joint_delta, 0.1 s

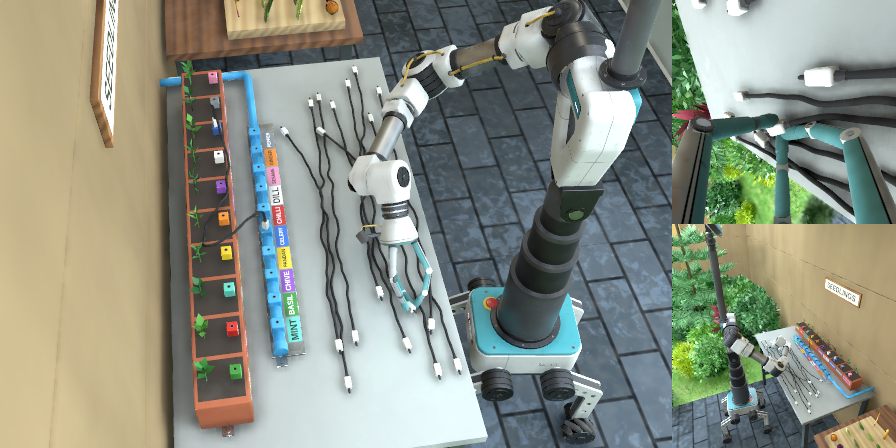R joints 52 24 -78 94 -96 51 -8, 376 213 811, -15 70 -70, -49 -67 -56, 10, tips 0 -14 198, -6 6 193, -11 3 197. Torso joints 360. Base. Camera 544 1156 2294, 0 -62 -78, -100 0 0

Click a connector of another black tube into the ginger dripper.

R517504508523504513522531t500532487i482478486m538481479 B500500500
